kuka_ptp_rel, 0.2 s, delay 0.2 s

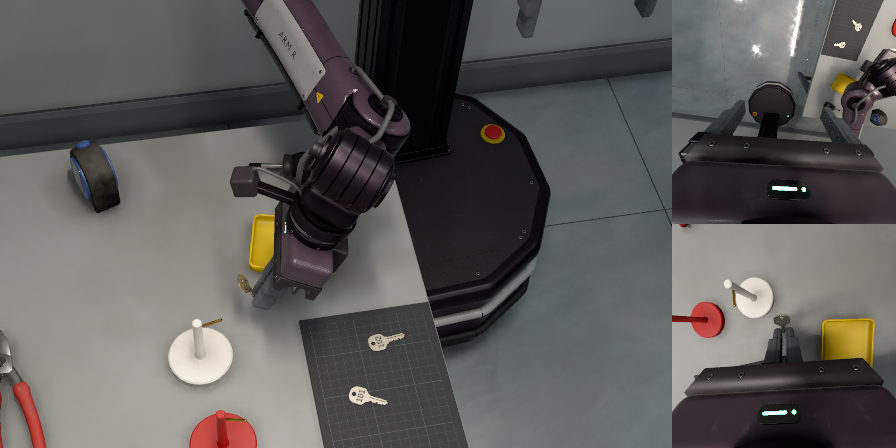R joints 25 26 -23 76 46 -99 72, 548 -413 50, 1 -43 -90, -96 25 -13, 5. L joints 130 -14 -118 61 -78 52 161, 504 -92 361, 0 0 -100, 0 -100 0, 110. Torso joints 811. Camera 1167 -551 1097, -54 19 -82, 26 96 4

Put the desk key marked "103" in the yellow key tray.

R: PTP_REL {A1 -3.26, A2 -4.57, A3 8.94, A4 4.26, A5 1.43, A6 -0.01, A7 -3.74}
R: GRIP(0.4)
